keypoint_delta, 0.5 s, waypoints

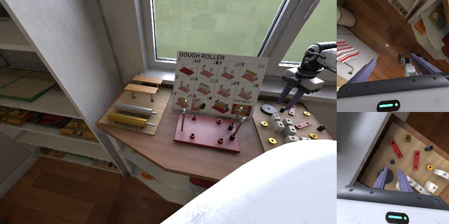R 582 429 483, 14 99 2, 20 -1 -98, 36. L -439 299 1, 0 100 0, 80 0 61, 128. Head -30 45. Camera 1362, 0 71 71, 100 0 0

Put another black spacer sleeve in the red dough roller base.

R522508510506500501507500502 L500500500500500500500500500 E501500
